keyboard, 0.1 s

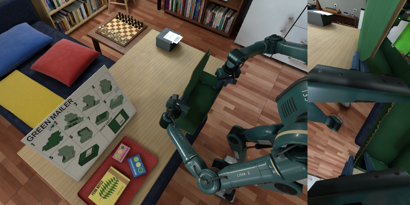R 377 840 644, -1 100 0, -98 -1 -18, 30. L 171 832 562, 52 26 81, 83 3 -55, 3. Base. Camera 1704, 0 85 53, 100 0 0

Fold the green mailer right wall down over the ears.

R> a1 w1 q9 x9 L> x2
